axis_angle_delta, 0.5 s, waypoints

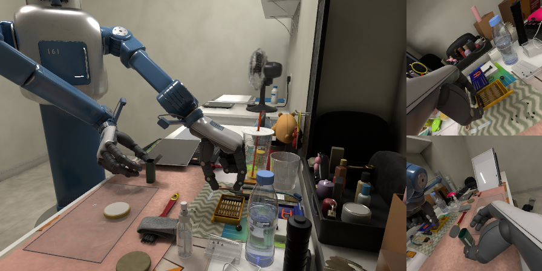R 668 159 814, 59 60 -54, 72 -70 0, 57, tips 22 28 177, 33 106 178, 9 106 178, -14 57 94, -30 55 85. L 919 326 811, 7 8 -99, -70 -71 -11, 22, tips 21 -36 177, 22 -96 178, 8 -62 106, -14 -57 94, -31 -55 84. Camera 1448 -48 1142, -83 47 -28, 49 87 0

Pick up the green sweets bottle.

right position: 1.7 1.7 -1.4; rotation: 0.10 0.99 -0.08 0.5; gripper: 5.5; thumb: 0.0 0.0 0.0; index: 0.0 -0.1 0.0; middle: -0.1 -0.1 0.0; ring: 0.0 0.1 0.0; little: 0.0 0.1 0.0
left position: 0.0 0.0 0.0; gripper: 2.2; thumb: 0.0 0.0 0.0; index: 0.0 0.0 0.0; middle: 0.0 0.0 0.0; little: 0.0 0.0 0.0
